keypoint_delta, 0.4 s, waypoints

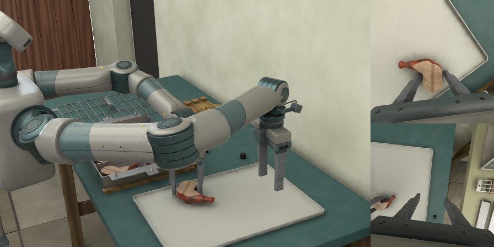R 202 731 1245, 0 100 0, 36 0 -93, 78. L -40 902 1482, 0 100 0, -99 0 13, 78. Base. Camera 929, -2 40 91, 100 5 0

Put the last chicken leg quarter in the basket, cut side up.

R500500500500500501500500501 L500500500527499497473499504 B500500500
